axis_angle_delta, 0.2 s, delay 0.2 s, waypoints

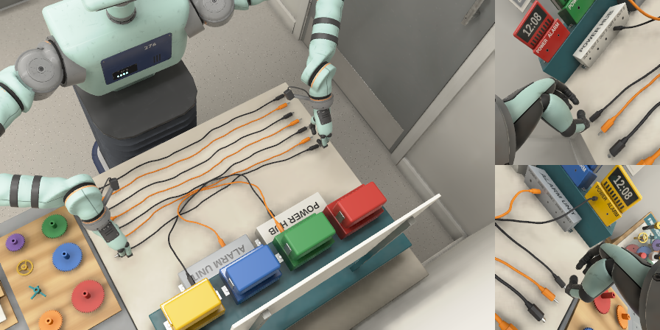R 473 -241 65, -4 0 -100, 99 14 -3, 7, tips 15 25 90, 15 53 91, 5 37 62. L 458 355 66, -3 -1 -100, -100 9 3, 6, tips 15 -26 90, 15 -53 91, 5 -36 62. Base. Camera 865 -222 1290, -32 27 -91, 51 86 8

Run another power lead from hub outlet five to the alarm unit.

right position: 0.0 -1.9 -1.4; rotation: -0.03 0.01 -1.00 6.1; gripper: 0.8; thumb: 0.0 0.0 0.0; index: 0.0 0.0 0.0; middle: 0.0 0.0 0.0
left position: 0.0 2.3 -1.6; rotation: 0.05 0.03 1.00 6.7; gripper: 0.6; thumb: 0.0 0.1 0.0; index: 0.0 0.0 0.0; middle: 0.0 0.0 0.0
base: 0.0 0.0 0.0
